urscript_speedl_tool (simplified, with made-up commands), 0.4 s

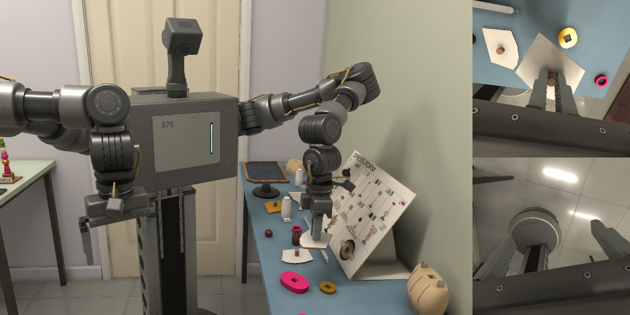R -223 392 614, 0 100 0, -87 0 -50, 110. L 222 474 836, 1 100 0, -1 0 -100, 13. Base. Camera 627, 1 30 95, 100 -2 0

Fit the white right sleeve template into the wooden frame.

right: speedl(in_tool([0.000, 0.000, 0.000, 0.00, 0.00, 0.00]), a=5)
right: rq_move(0)
left: speedl(in_tool([-0.035, -0.013, -0.017, 0.00, -0.01, 0.38]), a=5)
left: rq_move(254)
set_base([0.000, 0.000, 0.000])
